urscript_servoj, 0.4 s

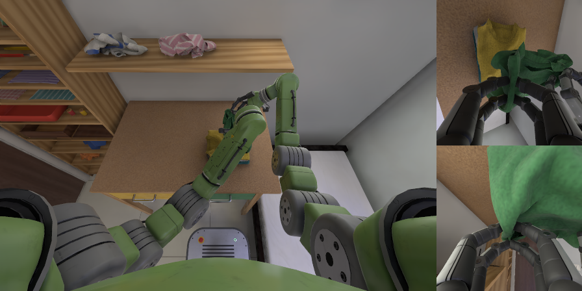R joints 7 30 29 49 90 -124 -129, 661 -84 1055, 13 71 -69, -99 8 -10, 2, tips 19 -10 145, 18 8 144, -18 6 143, -18 -4 143. L joints -42 4 47 74 28 -129 -100, 525 -93 1044, 46 0 -89, 89 0 46, 1, tips 18 11 145, 18 -6 142, -18 -7 143, -18 10 144. Torso joints 784. Base. Head 0 57. Camera 104 -2 1617, 54 0 -84, 0 -100 0
servoj([0.1158, 0.5302, 0.5077, 0.8493, 1.5746, -2.1671, -2.2531]) # right
rq_move(251) # right
set_thumb([0.019, -0.010, 0.145]) # right
set_index([0.018, 0.008, 0.144]) # right
set_middle([-0.018, 0.006, 0.143]) # right
set_ring([-0.018, -0.004, 0.143]) # right
servoj([-0.7288, 0.0679, 0.8189, 1.2882, 0.4804, -2.2454, -1.7425]) # left
rq_move(253) # left
set_thumb([0.018, 0.011, 0.145]) # left
set_index([0.018, -0.006, 0.142]) # left
set_middle([-0.018, -0.007, 0.143]) # left
set_ring([-0.018, 0.010, 0.144]) # left
set_torso([0.784])
set_base([0.000, 0.000, 0.0000])
set_head([-0.0008, 0.9996])

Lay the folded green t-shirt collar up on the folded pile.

servoj([0.1262, 0.5320, 0.4520, 0.8432, 1.5330, -2.1064, -2.3326]) # right
rq_move(255) # right
set_thumb([0.019, 0.012, 0.133]) # right
set_index([0.018, -0.021, 0.126]) # right
set_middle([-0.018, -0.020, 0.127]) # right
set_ring([-0.018, 0.022, 0.126]) # right
servoj([-0.7377, 0.0633, 0.7613, 1.2855, 0.4215, -2.1493, -1.7737]) # left
rq_move(255) # left
set_thumb([0.018, -0.011, 0.133]) # left
set_index([0.018, 0.019, 0.127]) # left
set_middle([-0.018, 0.020, 0.126]) # left
set_ring([-0.018, -0.020, 0.126]) # left
set_base([0.000, 0.000, 0.0001])
